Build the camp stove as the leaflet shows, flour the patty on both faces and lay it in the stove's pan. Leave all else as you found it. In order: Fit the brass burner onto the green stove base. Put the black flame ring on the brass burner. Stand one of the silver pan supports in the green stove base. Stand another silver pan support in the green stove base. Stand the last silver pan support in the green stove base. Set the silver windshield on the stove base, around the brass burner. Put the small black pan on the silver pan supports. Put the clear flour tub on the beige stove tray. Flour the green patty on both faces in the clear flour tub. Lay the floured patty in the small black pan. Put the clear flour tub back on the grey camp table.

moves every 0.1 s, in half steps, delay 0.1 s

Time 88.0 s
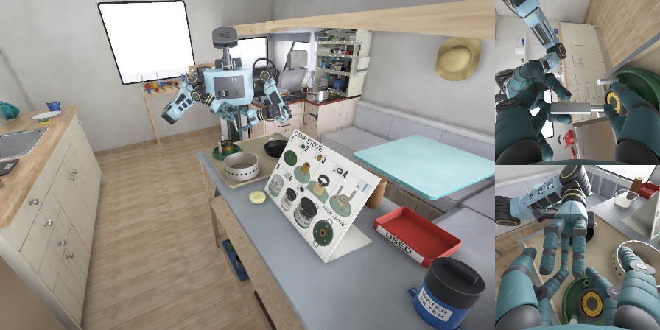C530 R474604563581557484481499402112t519434631i519566631m481518635r481482634e372611606 L477613567407526524526597494095t519555631i519444631m481454632r481548632e550626622

Rm500484494r500514494
Rm500482493r500517493
Lt500502500i500498500m500492500r500508500
Lm500490500r500509500
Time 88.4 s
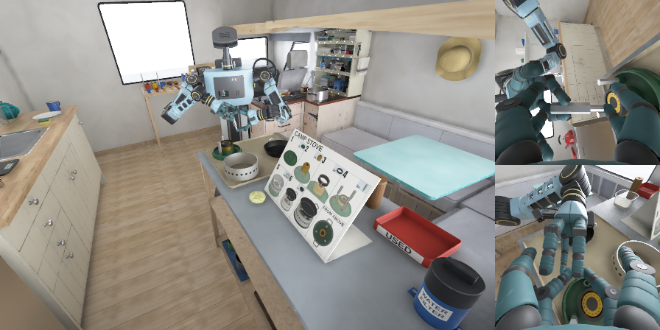C530 R474604563581557484481499402112t519434631i519566631m481514633r481487633e372611606 L476613567407526524526597494095t519555631i519444631m481454632r481548632e550626622

Lm500489499r500510499
Lm500490499r500509499
Lm500495499r500504499
Lm500498500r500501500
